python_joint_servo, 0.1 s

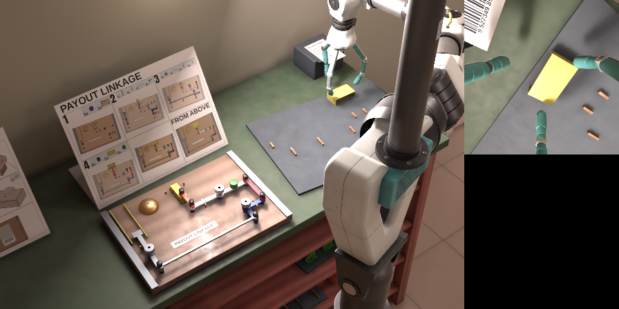R joints 51 69 -56 53 -98 80 -1, 496 -644 57, -1 1 -100, -95 32 1, 92, tips 0 -53 200, 46 26 200, -46 26 199. Torso joints 472. Base. Camera -389 808 1395, 49 -53 -70, -76 -65 -4
arm.servo_j([0.885, 1.211, -0.977, 0.921, -1.717, 1.390, -0.025])
arm.gripper.move(0.092)
arm.move_thumb(0.000, -0.053, 0.200)
arm.move_index(0.046, 0.026, 0.200)
arm.move_middle(-0.046, 0.026, 0.199)
torso.move(0.472)
base.move(0.000, 0.000, 0.000)

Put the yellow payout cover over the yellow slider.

arm.servo_j([0.867, 1.204, -0.980, 0.919, -1.719, 1.359, -0.021])
arm.gripper.move(0.093)
